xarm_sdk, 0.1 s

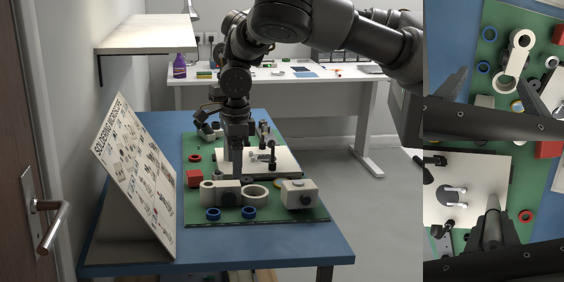R 583 -26 931, 0 0 -100, 81 59 0, 24. L 506 234 922, 0 -1 -100, 34 -94 0, 81. Camera 304 1162 1360, 25 -89 -37, -96 -27 -1
right.set_servo_cartesian([582.6, -25.6, 930.8, 180.0, -0.1, 126.2])
right.set_gripper_position(182)
left.set_servo_cartesian([505.5, 234.4, 921.7, 179.8, 0.3, 19.8])
left.set_gripper_position(629)

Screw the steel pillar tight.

right.set_servo_cartesian([582.5, -25.1, 930.6, 180.0, -0.1, 97.4])
right.set_gripper_position(105)
left.set_servo_cartesian([505.3, 234.3, 922.0, 179.8, 0.2, 19.8])
